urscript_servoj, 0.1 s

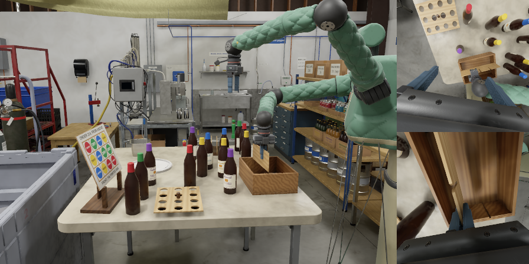R joints 81 0 -98 96 -100 79 -20, 585 306 175, -2 5 -100, -89 -46 0, 4. L joints -29 130 31 105 122 -77 32, 726 420 546, 0 0 -100, 0 -100 0, 110. Torso joints 924. Base. Camera 281 2020 667, 36 -91 -20, -93 -37 -1
servoj([1.4094, 0.0006, -1.7191, 1.6732, -1.7422, 1.3850, -0.3504]) # right
rq_move(246) # right
servoj([-0.5130, 2.2745, 0.5344, 1.8271, 2.1305, -1.3401, 0.5557]) # left
rq_move(0) # left
set_torso([0.924])
set_base([0.000, 0.000, 0.0000])

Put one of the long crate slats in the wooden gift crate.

servoj([1.4026, 0.0093, -1.7203, 1.6748, -1.7458, 1.3750, -0.3568]) # right
rq_move(254) # right
